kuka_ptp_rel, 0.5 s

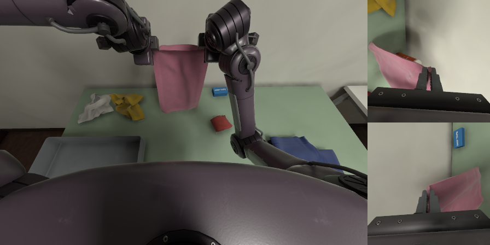R joints 35 2 -22 121 -13 -107 -57, 564 -85 434, 76 1 -65, -65 -1 -76, 4. L joints 131 37 -110 120 -72 -19 82, 559 121 429, 77 1 -64, 64 0 77, 7. Torso joints 786. Base. Head 0 62. Camera 120 1 698, 47 0 -88, 0 -100 0

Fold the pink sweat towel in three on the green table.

R: GRIP(0.0)
L: GRIP(6.9)
